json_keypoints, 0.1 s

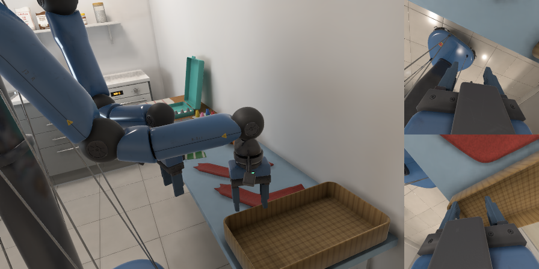R 560 -208 91, 0 0 -100, 100 -6 0, 61. L 359 -77 91, 0 0 -100, 45 -89 0, 61. Base. Camera 429 -754 540, 5 92 -40, 99 -10 -11
{"right": {"points": [560.2, -208.6, 210.6, 519.3, -206.0, 90.8, 600.1, -210.7, 90.4]}, "left": {"points": [359.0, -76.9, 210.7, 377.1, -113.2, 90.7, 340.5, -40.6, 90.8]}, "base": [0.0, 0.0, 0.000]}

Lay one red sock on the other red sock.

{"right": {"points": [560.2, -208.6, 210.5, 519.2, -206.0, 90.7, 600.1, -210.7, 90.3]}, "left": {"points": [359.0, -76.9, 210.6, 377.1, -113.2, 90.5, 340.5, -40.7, 90.6]}, "base": [6.5, -1.6, 0.012]}
